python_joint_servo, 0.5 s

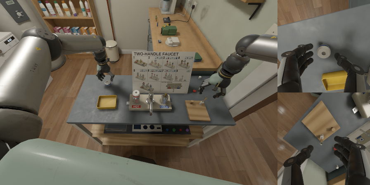R joints 110 41 -126 85 -68 17 69, 592 -326 152, 0 1 -100, 45 90 1, 58, tips 0 -38 145, 23 37 147, 0 37 147, -23 36 147. L joints 97 28 -135 55 -57 26 -153, 666 372 63, 1 3 -100, -10 -99 -3, 58, tips 0 39 145, 23 -37 146, 0 -37 147, -23 -37 146. Torso joints 760. Base. Head 11 53. Camera 129 14 678, 59 12 -80, 19 -98 0
right.servo_j([1.918, 0.716, -2.202, 1.488, -1.183, 0.293, 1.210])
right.gripper.move(0.058)
right.move_thumb(0.000, -0.038, 0.145)
right.move_index(0.023, 0.037, 0.147)
right.move_middle(0.000, 0.037, 0.147)
right.move_ring(-0.023, 0.036, 0.147)
left.servo_j([1.685, 0.489, -2.354, 0.954, -0.995, 0.455, -2.671])
left.gripper.move(0.058)
left.move_thumb(0.000, 0.039, 0.145)
left.move_index(0.023, -0.037, 0.146)
left.move_middle(0.000, -0.037, 0.147)
left.move_ring(-0.023, -0.037, 0.146)
torso.move(0.760)
base.move(0.000, 0.000, 0.000)
head.move(0.193, 0.926)

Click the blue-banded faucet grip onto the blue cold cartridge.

right.servo_j([1.917, 0.715, -2.214, 1.457, -1.192, 0.303, 1.170])
right.gripper.move(0.057)
right.move_index(0.023, 0.038, 0.147)
